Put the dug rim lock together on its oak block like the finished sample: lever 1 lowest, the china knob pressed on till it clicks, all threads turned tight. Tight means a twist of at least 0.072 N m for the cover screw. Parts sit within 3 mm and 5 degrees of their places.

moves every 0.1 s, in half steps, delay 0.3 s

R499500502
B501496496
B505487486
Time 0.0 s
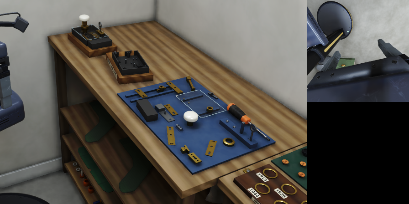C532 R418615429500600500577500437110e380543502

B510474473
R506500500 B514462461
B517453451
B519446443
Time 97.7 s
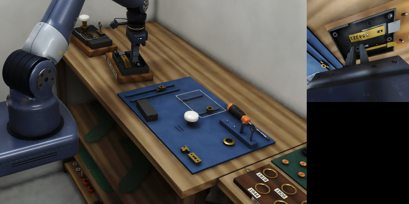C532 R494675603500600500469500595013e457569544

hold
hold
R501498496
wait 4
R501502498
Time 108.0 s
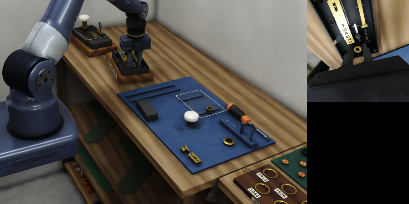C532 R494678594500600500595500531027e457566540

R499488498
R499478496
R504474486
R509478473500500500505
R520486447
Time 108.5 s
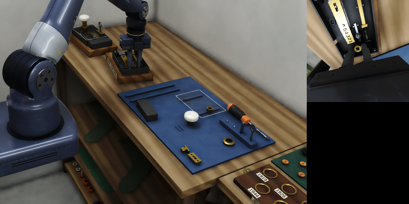C532 R494677594500600500595500531025e457566540

R529494419
R537498396
R540498384500498500500
R544498377
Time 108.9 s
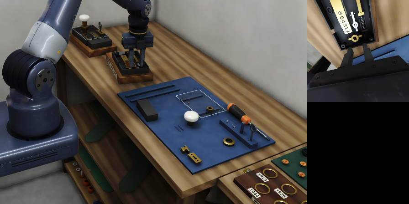C532 R497673586500600500595500531030e457562535

R545498375
R545500375
R544500377498498499500
R544498377
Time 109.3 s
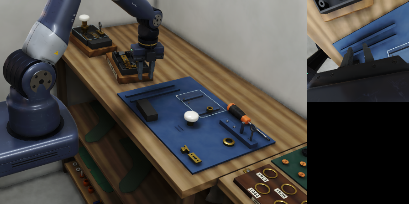C532 R505673561499600500595501532030e460556523

R544498377
R547498376
R546500378498498499500
R544500379
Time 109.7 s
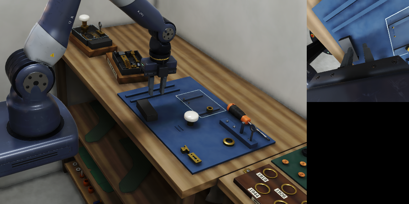C532 R515673534499600500594501533030e463553510

R544502379
R544512379
R545524384499498498500
R538534400
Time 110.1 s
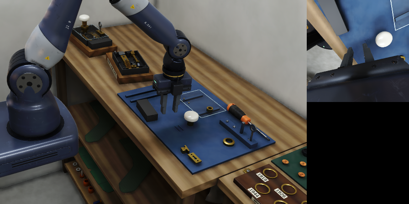C532 R524673507499600500594501534030e467553498

R529540421
R519532449
R510518476
R504506493
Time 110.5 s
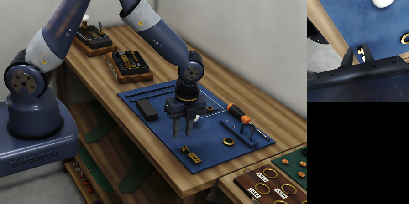C532 R532679483500600500594500535030e475557487

R501500498500500500500
hold
hold
hold
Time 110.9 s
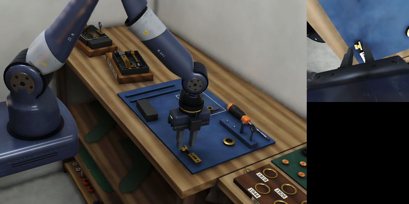C532 R535683478500600500594500535030e479561484

hold
R498500501
hold
R498500501
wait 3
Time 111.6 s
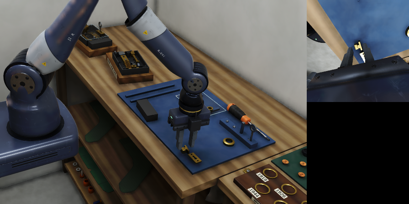C532 R534683479500600500594500535030e479561484

R500508500
R500516500
R500516500
R500512500
R498510499
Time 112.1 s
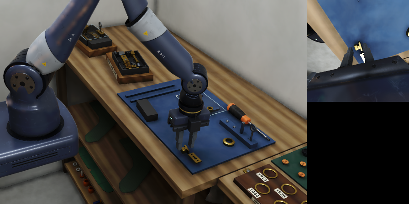C532 R534684479500600500594500535030e480561484

R498506499
hold
hold
R500498500500498500470
